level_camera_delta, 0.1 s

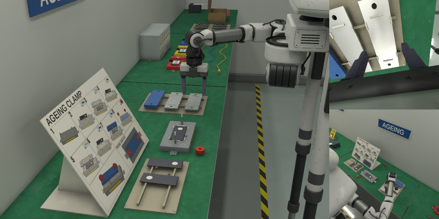R 113 593 1538, 0 100 -1, 98 0 -20, 71. Base. Camera 657, -1 40 92, 100 2 0

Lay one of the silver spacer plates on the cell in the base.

R501506501500500500500 B500500500
